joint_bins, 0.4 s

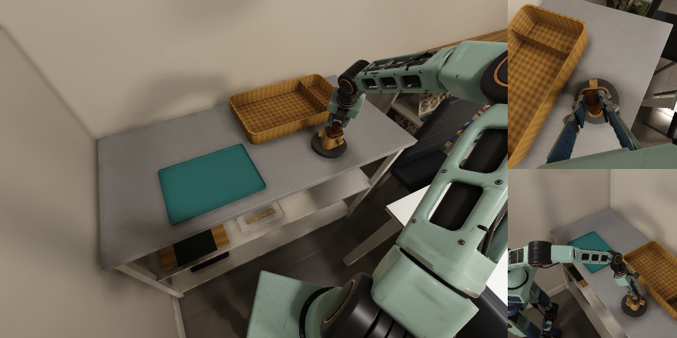R joints 29 51 48 91 -71 41 -118, 695 1 133, 44 -8 -90, -19 -98 0, 28. Torso joints 427. Camera -8 153 695, 58 15 -80, 24 -97 0

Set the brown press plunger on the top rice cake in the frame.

126 131 125 128 125 125 131 97 128
